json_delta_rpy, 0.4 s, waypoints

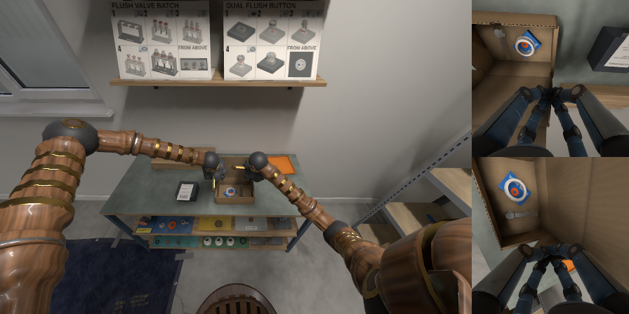R 704 -189 188, 47 -8 -88, 47 -82 33, 0, tips 0 -9 178, 11 -1 178, -1 10 178, -12 2 179. L 733 24 188, 47 -5 -88, -56 76 -34, 5, tips 0 13 178, 11 0 178, 2 -11 177, -9 2 178. Base. Camera 120 -11 914, 71 -9 -70, -13 -99 0

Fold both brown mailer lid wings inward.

{"right": {"position": {"x": -25.9, "y": 7.2, "z": -22.8}, "rotation": {"roll": -1.8, "pitch": -15.7, "yaw": -0.8}, "thumb": {"thumb_x": 0.0, "thumb_y": 21.0, "thumb_z": -15.0}, "index": {"index_x": -29.6, "index_y": 1.3, "index_z": -21.1}, "middle": {"middle_x": 4.0, "middle_y": -29.0, "middle_z": -21.0}, "ring": {"ring_x": 32.0, "ring_y": -3.0, "ring_z": -22.0}}, "left": {"position": {"x": -26.2, "y": 0.1, "z": -21.6}, "rotation": {"roll": -2.5, "pitch": -15.4, "yaw": 1.5}, "grip": 0.00, "thumb": {"thumb_x": 0.0, "thumb_y": -20.4, "thumb_z": -13.4}, "index": {"index_x": -29.8, "index_y": 0.2, "index_z": -21.8}, "middle": {"middle_x": -1.9, "middle_y": 28.0, "middle_z": -20.0}, "ring": {"ring_x": 30.1, "ring_y": -3.8, "ring_z": -22.1}}, "base": {"forward": -0.1, "left": 0.1, "turn_left": 0.0}}
